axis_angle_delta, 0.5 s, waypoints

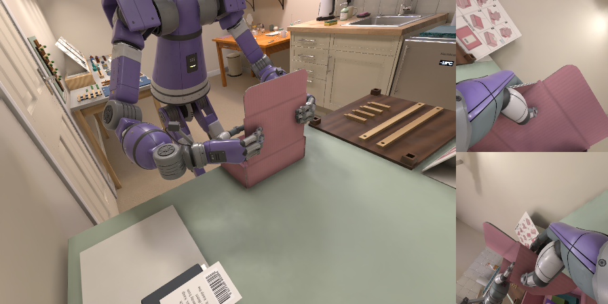R 519 -144 964, -14 99 0, 99 14 0, 36, tips 14 14 124, 21 67 125, 4 64 125, -12 61 122. L 543 3 963, 33 -95 1, -95 -33 0, 0, tips 15 -44 121, 20 -57 123, 5 -57 123, -12 -61 120. Base. Camera 906 -501 1261, -68 48 -56, 64 75 -14

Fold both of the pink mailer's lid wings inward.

right position: 0.0 0.1 0.1; rotation: 0.58 0.78 -0.23 0.1; gripper: 0.0; thumb: 0.3 3.2 -0.6; index: -0.1 -2.2 -0.5; middle: 0.0 -1.2 -0.3; ring: 0.1 -0.8 -0.3
left position: 0.0 0.0 0.0; rotation: -0.76 0.23 0.61 0.2; thumb: 0.0 -0.9 -0.4; index: 0.0 1.4 -0.7; middle: 0.0 0.6 -0.3; ring: 0.0 0.0 0.0
base: 0.0 0.0 0.0
